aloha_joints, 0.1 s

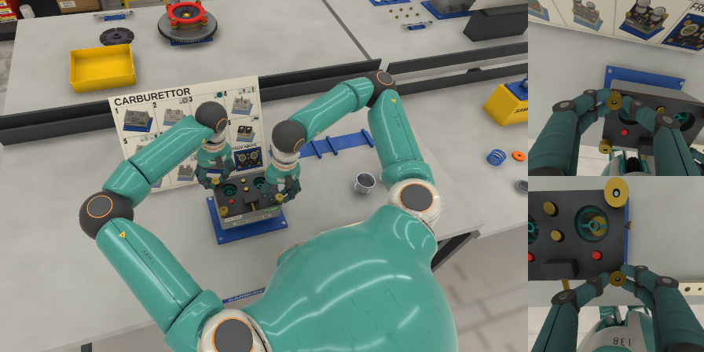R joints 109 61 -67 133 -78 91 25, 340 -102 129, -1 0 -100, -30 -95 0, 12, tips 0 -15 145, 12 14 146, -12 14 146. L joints 113 40 -70 93 -84 95 -24, 481 6 131, 0 1 -100, -22 -98 -1, 12, tips 0 15 145, 12 -14 146, -12 -14 146. Torso joints 416. Base. Camera -35 287 932, 45 -40 -80, -60 -80 6
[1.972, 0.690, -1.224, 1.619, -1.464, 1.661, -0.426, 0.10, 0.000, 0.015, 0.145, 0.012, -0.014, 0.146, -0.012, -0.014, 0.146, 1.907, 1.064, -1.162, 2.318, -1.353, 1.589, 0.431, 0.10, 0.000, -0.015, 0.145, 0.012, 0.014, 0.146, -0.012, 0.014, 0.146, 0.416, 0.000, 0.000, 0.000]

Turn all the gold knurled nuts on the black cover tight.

[1.960, 0.685, -1.206, 1.618, -1.475, 1.679, -0.891, 0.00, 0.000, 0.003, 0.140, 0.012, -0.006, 0.143, -0.012, -0.005, 0.143, 1.922, 1.078, -1.183, 2.317, -1.350, 1.570, 0.906, 0.00, 0.000, -0.003, 0.140, 0.012, 0.005, 0.143, -0.012, 0.006, 0.143, 0.416, 0.000, 0.000, 0.000]
